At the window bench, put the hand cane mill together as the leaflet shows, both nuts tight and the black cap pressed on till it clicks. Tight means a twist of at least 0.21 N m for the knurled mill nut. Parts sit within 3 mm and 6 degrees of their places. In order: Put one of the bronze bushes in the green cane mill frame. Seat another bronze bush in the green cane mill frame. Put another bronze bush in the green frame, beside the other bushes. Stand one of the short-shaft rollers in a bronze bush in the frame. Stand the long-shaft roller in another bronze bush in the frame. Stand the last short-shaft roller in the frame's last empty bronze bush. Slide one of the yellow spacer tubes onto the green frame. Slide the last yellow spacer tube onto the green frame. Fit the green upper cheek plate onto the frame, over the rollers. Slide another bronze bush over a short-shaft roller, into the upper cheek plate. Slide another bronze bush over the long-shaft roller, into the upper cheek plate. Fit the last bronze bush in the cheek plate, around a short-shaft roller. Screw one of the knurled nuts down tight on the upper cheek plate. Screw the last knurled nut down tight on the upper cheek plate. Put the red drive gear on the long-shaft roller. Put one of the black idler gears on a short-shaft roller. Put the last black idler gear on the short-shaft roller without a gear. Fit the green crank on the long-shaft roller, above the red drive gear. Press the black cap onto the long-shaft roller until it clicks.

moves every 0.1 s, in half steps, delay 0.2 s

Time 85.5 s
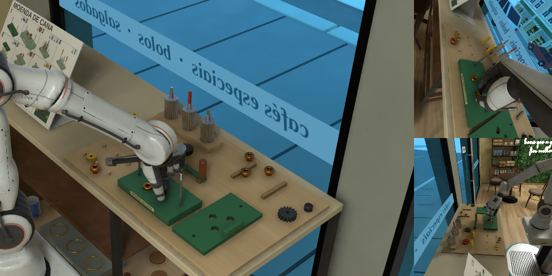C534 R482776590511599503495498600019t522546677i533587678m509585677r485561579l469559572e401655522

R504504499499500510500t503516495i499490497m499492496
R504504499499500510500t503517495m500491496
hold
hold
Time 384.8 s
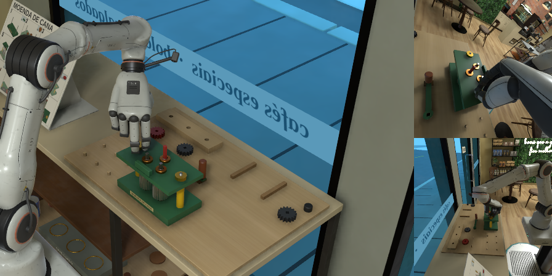C534 R468754613501600499504499400000t537564670i533579676m509586678r486561579l469559572e417664557

Rt488474507i501513502m500510500r500496511l501497509
Rt487471507i501514502m500510500r500498507l500498506
Rt485467507i501510501m500509501
Rt484481501i500505500m500503500r500500503l500500502
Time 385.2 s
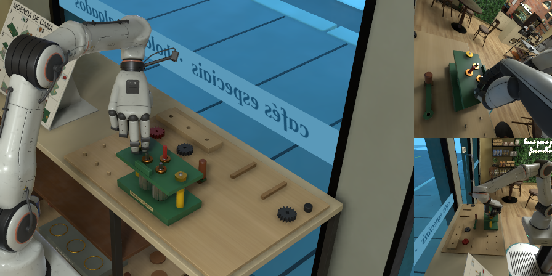C534 R467753614501600499503499400015t535554673i533589678m509592678r486558587l470556579e417664557

R501498496t494497500l501500502
Rt499505500m500499500l501500502
Rt504508500r500500503l501500502
Rl500500502
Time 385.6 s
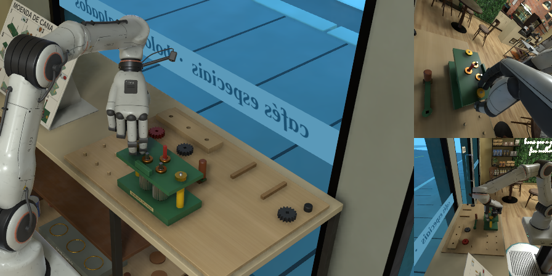C534 R466754614500600499503499400045t518530677i534596678m509597678r486558591l470556582e416664557

R501484498t501496499i500506500m500506500
R501458498t500490500i500511500m500511500
R503448511501492498500
R504458535501480498500i500505500m500505500
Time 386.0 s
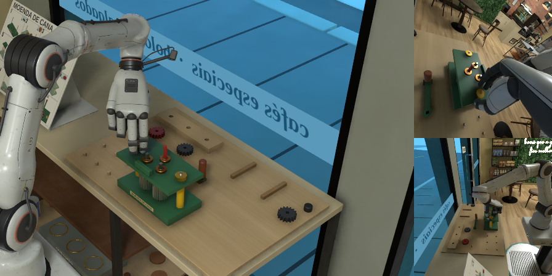C534 R466752614500600499504499400044t521534677i534599678m509599678r486558594l469556584e416664557

R508482563500464500500
R513506583498448499500
R513526596498440499500
R514534606502438499500
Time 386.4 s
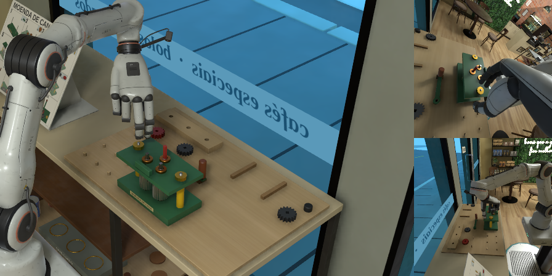C534 R468745624500600499523499403059t521526677i534607678m509607678r486558594l469556584e416665559

R517536611504440499500
R518536610504442499500
R516538609504440499500
R514538602505438497500
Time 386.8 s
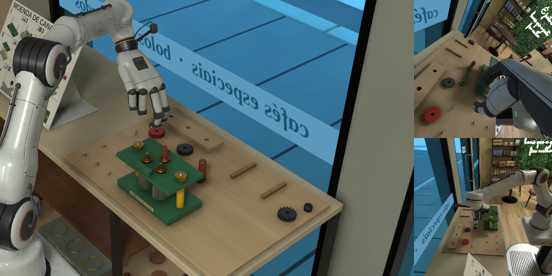C534 R471752647500600498563498422059t521526677i534607678m509607678r486558594l469556584e416672572

R513542591505444497500
R512554581504454499500
R508558557506468500500
R502550528507478498500
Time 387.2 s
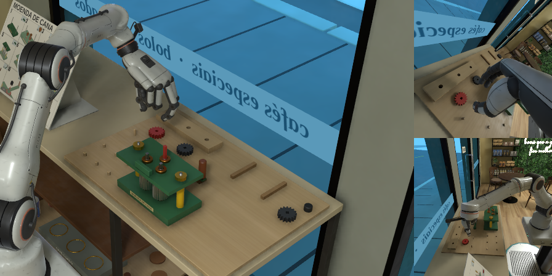C534 R475762668500600497589498455059t521526677i534607678m509607678r486558594l469556584e416679581

R501532504507488498500
R499522498504494499500
R499514498502496499500
R499506498
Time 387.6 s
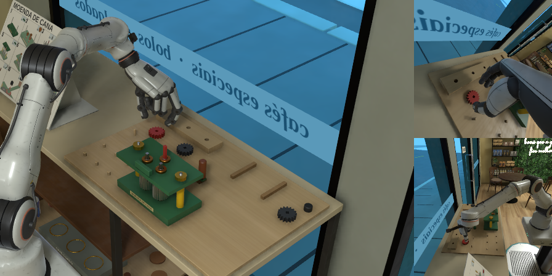C534 R476772674501600499595499467059t521526677i534607678m509607678r486558594l469556584e416682583

R499502498
hold
hold
hold
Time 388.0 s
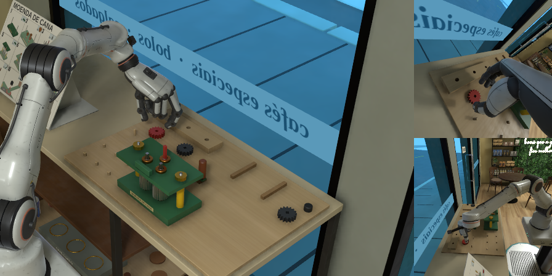C534 R475774674501600499595499469059t521526677i534607678m509607678r486558594l469556584e416682583

R501520498t500506500i500497500m500497500
R500542500t500508500i500495500m500495500
R501550498m500495500
R499538498t500506500i500495500m500495500
R499520498t500505500i500495500m500495500
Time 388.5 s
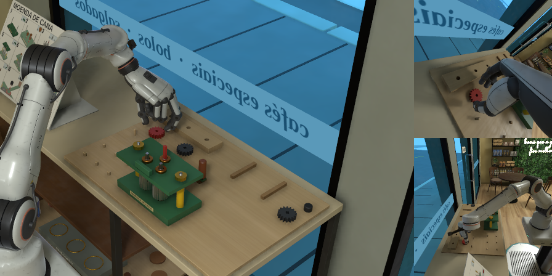C534 R475778675501600499595499469052t521531677i534604678m509604678r486558594l469556584e416683584

R499506498t500500499i500495500m500495500
Ri500495500m500495500
Ri500495500m500499500
Rt500499500i500495500
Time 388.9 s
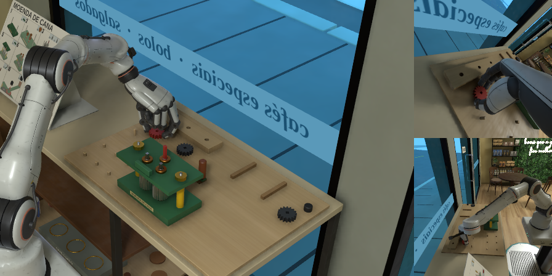C534 R475784675501600500595499469041t521536677i534598678m509598678r486558594l469556584e416684586

Rt501504500i500499500m500497499
Rt501514497i499495498m500492497r500500497l501500497
Rt502524494i498490497m500488496r500500496
Rt502527493i498488497m499488496r500500496l501501496
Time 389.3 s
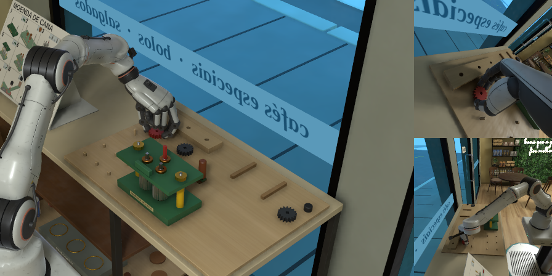C534 R475784675501600500595499469040t521534676i534594678m509596678r486558594l469556584e416684586

Ri498487497m499487496r500500496l501501496
Rr500500496
Rr500500496l500501497
R501494496500502500500t503526493r499501496l500501497
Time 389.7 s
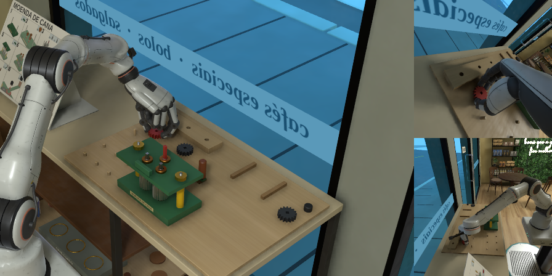C534 R475784675501600500595499469036t521537676i533594678m508594677r486558589l470557580e416684586

R501468496
R500436492500504500500r500501496l500501497
R503410470500508500500
R507404442500510500500t502526493r500501497l500501497
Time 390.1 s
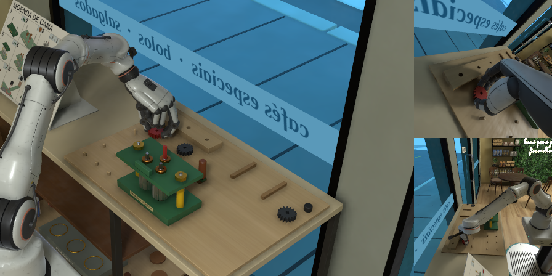C534 R475782675501600499595499468036t521537676i533594678m508594678r486558584l470558576e416684585

R513414414500514500500
R515428394500518500500r499502498
R515440386499518502500
R514442383498518501500
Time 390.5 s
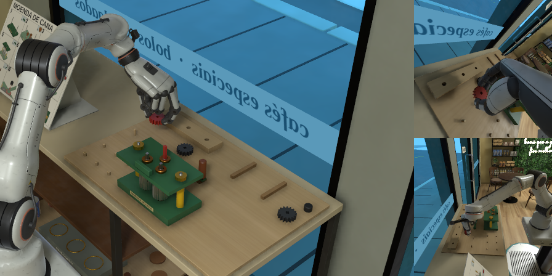C534 R477763664501600500592499461036t521537676i533594678m508594678r486559581l469559573e415674575

R516442382496518501500
R517440380496518499500
R516442382498516499500
R514444381498518501500
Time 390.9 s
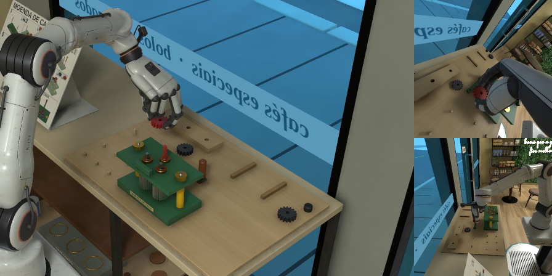C534 R480751639501600501586500449036t521537676i533594678m508594678r486560580l469559572e413663556

R516446377496520501500
R514454381496520501500
R509484419496514499500
R506514458
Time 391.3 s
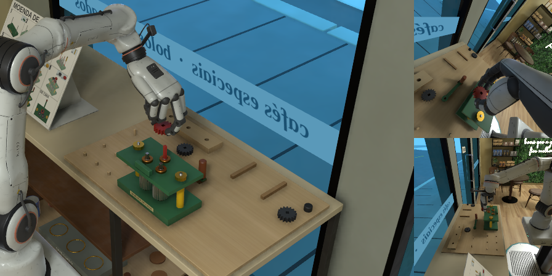C534 R484739614501600501579500438036t521537676i533594678m508594678r486560580l469559572e408657538

R503526482
R503518490496502501500
R500508492
hold
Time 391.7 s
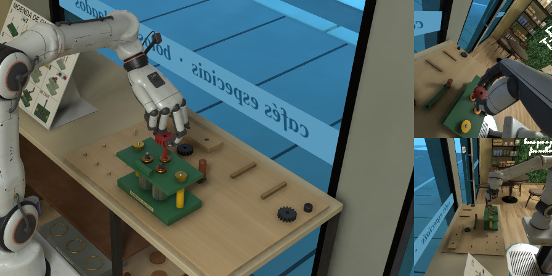C534 R485739602501600500575499434036t521537676i533594678m508594678r486560580l469559572e405655532

hold
R501498498
hold
hold
R500502500
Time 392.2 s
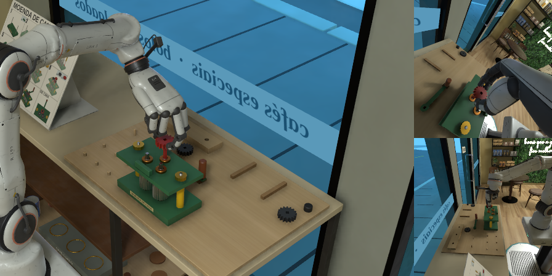C534 R485741601501600499574499433036t521537676i533594678m508594678r486560580l469559572e406656532

R500506500500502500500
R500508500
R500508500
R499508498
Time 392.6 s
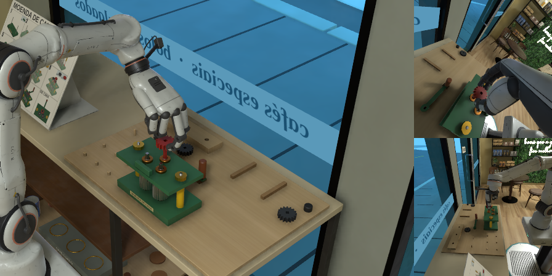C534 R485742602501600499574498432036t521537676i533594678m508594678r486560580l469559572e406656533

R499506498
R501502498
hold
hold
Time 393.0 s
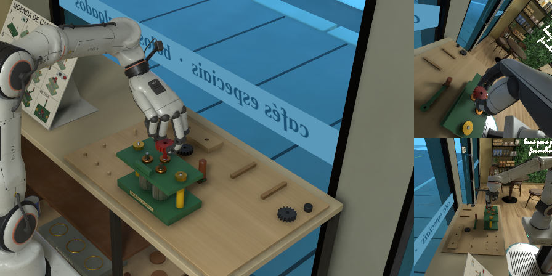C534 R485744602501600499574498432036t521537676i533594678m508594678r486560580l469559572e406656533

R499508498
R499520498
R501526498
R501524498
R499522498
